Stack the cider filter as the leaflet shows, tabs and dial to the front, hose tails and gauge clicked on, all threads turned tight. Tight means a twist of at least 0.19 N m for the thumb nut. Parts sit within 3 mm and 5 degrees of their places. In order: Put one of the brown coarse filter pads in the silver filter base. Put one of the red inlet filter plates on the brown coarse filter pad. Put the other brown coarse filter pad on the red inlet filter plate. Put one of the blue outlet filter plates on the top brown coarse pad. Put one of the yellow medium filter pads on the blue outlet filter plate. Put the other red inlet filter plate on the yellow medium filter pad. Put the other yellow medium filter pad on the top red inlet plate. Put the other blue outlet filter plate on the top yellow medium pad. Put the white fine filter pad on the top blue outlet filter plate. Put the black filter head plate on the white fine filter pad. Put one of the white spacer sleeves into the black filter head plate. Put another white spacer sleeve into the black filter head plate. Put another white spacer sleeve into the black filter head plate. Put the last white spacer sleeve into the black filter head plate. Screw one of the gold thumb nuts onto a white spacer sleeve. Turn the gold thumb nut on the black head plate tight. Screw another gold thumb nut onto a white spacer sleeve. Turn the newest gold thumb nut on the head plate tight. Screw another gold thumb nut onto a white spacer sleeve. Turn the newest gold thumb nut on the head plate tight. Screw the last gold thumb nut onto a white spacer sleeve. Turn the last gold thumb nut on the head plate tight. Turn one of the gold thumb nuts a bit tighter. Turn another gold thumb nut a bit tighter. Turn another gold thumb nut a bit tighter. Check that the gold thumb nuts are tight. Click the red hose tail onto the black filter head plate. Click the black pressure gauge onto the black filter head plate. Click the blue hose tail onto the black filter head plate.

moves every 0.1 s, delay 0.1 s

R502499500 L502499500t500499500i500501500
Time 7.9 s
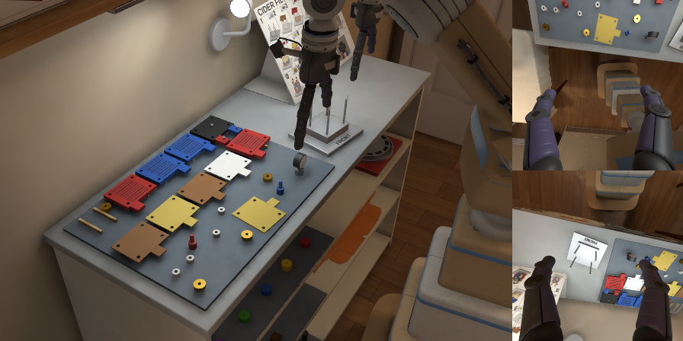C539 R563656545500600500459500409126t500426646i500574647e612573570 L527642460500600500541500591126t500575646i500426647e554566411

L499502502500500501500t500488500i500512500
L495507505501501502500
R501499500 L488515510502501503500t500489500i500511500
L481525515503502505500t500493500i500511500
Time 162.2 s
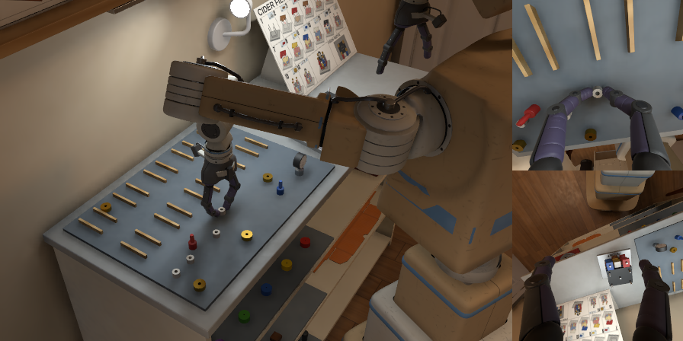C539 R588656546500600500415500448126t500426646i500574647e642573539 L481717484500600500569500572013t500515647i500486647e478615439

Lt500493497i500510496
hold
hold
hold
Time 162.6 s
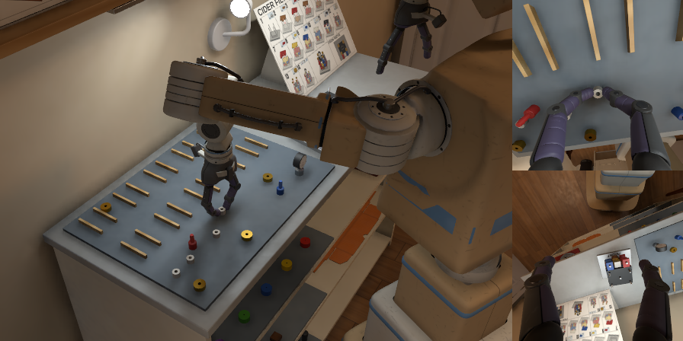C539 R587656546500600500415500448126t500426646i500574647e642573539 L481717484500600500569500572011t500514646i500487646e478615439

L501493498
L501485498
L502471500
L503460500
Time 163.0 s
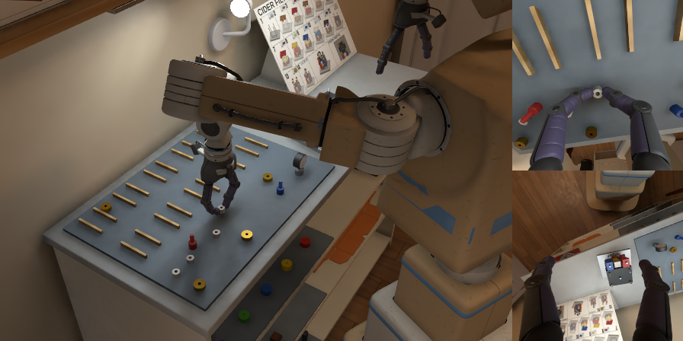C539 R587656546500600500415500448126t500426646i500574647e642573539 L481714483500600500569500572010t500514646i500487646e478614438

L508452501
L516450504
L528454508
L537462512e513473517
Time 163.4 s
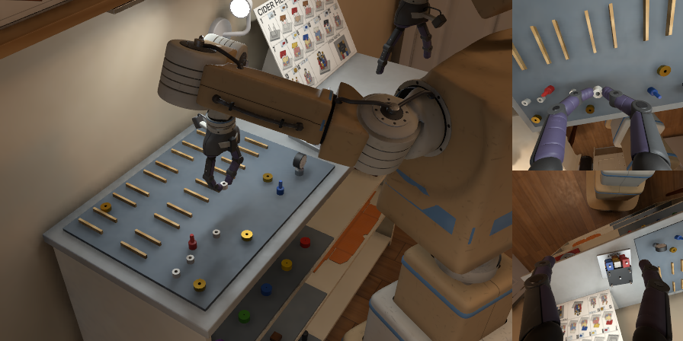C539 R587656546500600500415500448126t500426646i500574647e642573540 L485693485500600501569500573010t500514646i500487646e479601436

L543470517e518472525
L546476522e521478531
L545485528
L542493532
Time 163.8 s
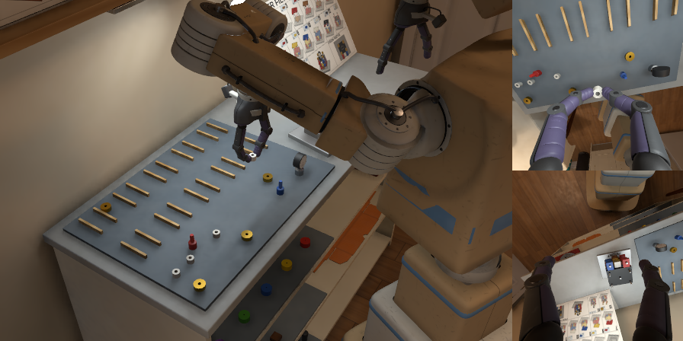C539 R588656546500600500415500448126t500426646i500574647e642573540 L501682492499600500569500572010t500514646i500487646e485593444

L539497532
L534499529
L526500522
L515500512
